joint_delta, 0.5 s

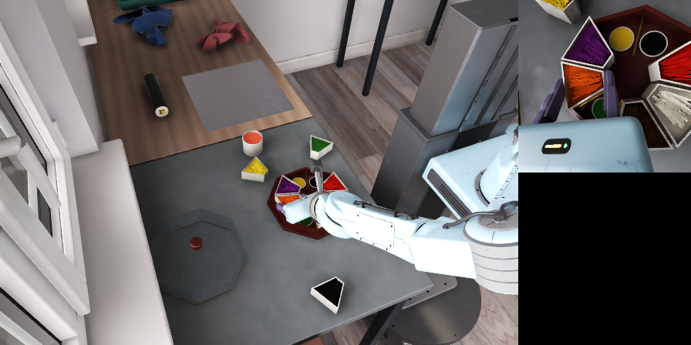R joints 57 74 -56 116 22 6 -111, -146 -451 40, -77 -7 -63, -9 100 0, 57. Torso joints 516. Base. Camera 384 -785 865, -60 24 -76, 37 93 1

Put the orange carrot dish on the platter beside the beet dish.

R499501500500501498502515 B500500500
